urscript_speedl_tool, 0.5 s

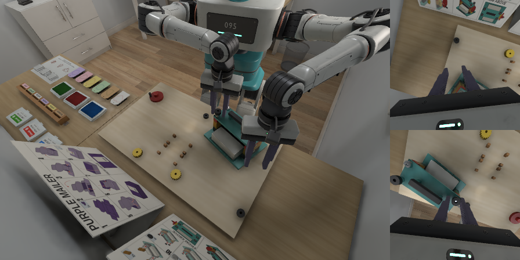R 65 521 465, 0 100 1, -92 -1 38, 31. L 161 516 243, -4 98 -18, -98 0 17, 43. Base. Camera 681, -4 81 59, 100 5 0

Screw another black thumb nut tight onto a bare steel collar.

speedl(in_tool([0.040, 0.017, 0.000, 0.00, 0.00, 0.00]), a=5) # right
rq_move(193) # right
speedl(in_tool([0.190, 0.043, 0.123, -0.01, 0.34, 0.06]), a=5) # left
rq_move(169) # left
set_base([0.000, 0.000, 0.002])
